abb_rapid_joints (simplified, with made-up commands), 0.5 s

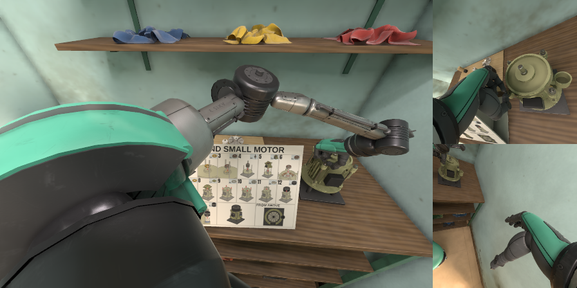R joints 113 105 -59 127 -72 100 -161, 258 -376 481, 0 0 -100, 99 14 0, 96, tips 15 -12 123, 21 106 124, 4 106 125, -13 107 122, -28 104 102. L joints 95 23 -109 73 68 -94 126, 575 183 183, 3 -2 -100, -28 -96 1, 0, tips 18 -36 106, 19 -56 107, 7 -45 63, -10 -43 56, -22 -42 51. Torso joints 416. Base. Head 57 39. Camera 49 72 587, 42 65 -63, 84 -55 0
T_ROB_R: MoveAbsJ [113.5,105.4,-59.3,127.0,-72.0,99.5,-161.4], v10, fine, tool0;
T_ROB_R: g_MoveTo 96.0;
T_ROB_R: Set_thumb [14.9,-12.1,123.1];
T_ROB_R: Set_index [21.1,105.7,124.2];
T_ROB_R: Set_middle [3.9,106.3,125.3];
T_ROB_R: Set_ring [-12.5,106.7,121.6];
T_ROB_R: Set_little [-28.2,104.4,102.2];
T_ROB_L: MoveAbsJ [95.3,22.9,-108.8,73.0,68.4,-94.4,125.7], v10, fine, tool0;
T_ROB_L: g_MoveTo 0.0;
T_ROB_L: Set_thumb [18.2,-35.8,106.2];
T_ROB_L: Set_index [18.6,-56.2,107.5];
T_ROB_L: Set_middle [6.7,-45.2,62.8];
T_ROB_L: Set_ring [-9.7,-43.1,56.1];
T_ROB_L: Set_little [-21.9,-41.7,51.0];
Set_torso [416.3];
Set_base [0.0,0.0,0.0];
Set_head [56.9,39.0];

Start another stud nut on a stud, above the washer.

T_ROB_L: MoveAbsJ [95.3,22.9,-108.7,72.9,68.5,-94.5,125.6], v10, fine, tool0;
T_ROB_L: g_MoveTo 4.8;
T_ROB_L: Set_thumb [18.0,-33.1,106.4];
T_ROB_L: Set_index [18.1,-60.4,107.4];
T_ROB_L: Set_middle [6.7,-44.7,64.2];
T_ROB_L: Set_ring [-9.8,-42.2,56.9];
T_ROB_L: Set_little [-21.3,-41.9,51.5];
Set_base [-0.1,0.0,0.0];
Set_head [56.8,39.0];
